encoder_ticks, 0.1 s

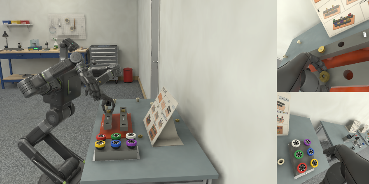R joints 132 71 -94 101 -104 97 -128, 473 -432 322, 0 0 -100, 88 -47 0, 96, tips 15 -12 123, 21 106 124, 4 106 125, -13 107 122, -28 104 102. L joints 105 -1 -100 105 76 -109 146, 396 -42 94, 1 -1 -100, -74 -67 0, 33, tips 15 -22 124, 23 -71 126, 6 -71 125, -10 -41 66, -21 -39 60. Torso joints 226. Base. Camera 1093 -1653 706, -27 93 -26, 96 28 -1
3555,2856,979,3196,869,3149,596,96,15,-12,123,21,106,124,4,106,125,-13,107,122,-28,104,102,3244,2033,914,3244,2908,810,3712,33,15,-22,124,23,-71,126,6,-71,125,-10,-41,66,-21,-39,60,226,0,0,2048

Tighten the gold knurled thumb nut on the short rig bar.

3555,2855,979,3196,870,3149,597,96,15,-12,123,21,106,124,4,106,125,-13,107,122,-28,104,102,3226,1986,925,3122,3024,735,3891,25,15,-26,125,23,-65,126,6,-66,125,-10,-41,67,-21,-39,60,225,0,0,2048
